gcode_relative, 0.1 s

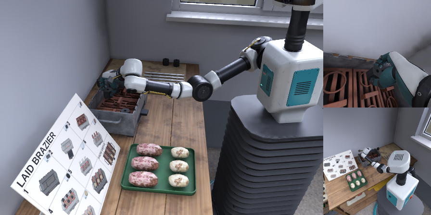R 741 -213 940, 19 -20 -96, 68 -68 28, 36, tips 15 21 125, 24 72 126, 6 72 125, -10 43 56, -22 41 51. Base. Camera 633 838 1561, -12 -82 -57, -99 12 3

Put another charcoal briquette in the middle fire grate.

G91 G1 X-0.1 Y0.4 Z-3.3 A0.0 B0.0 C0.0 S21.0
